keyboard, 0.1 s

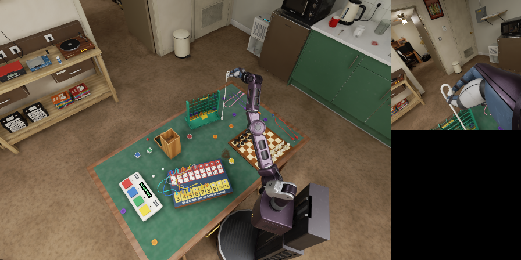R 212 909 1084, -82 51 26, 30 -1 95, 1, tips 13 30 105, 13 50 106, 6 37 55, -9 35 49, -18 35 44. Base. Camera 1472, 0 81 59, 100 0 0

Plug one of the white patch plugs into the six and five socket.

> a4 r1 s9 q4 x1
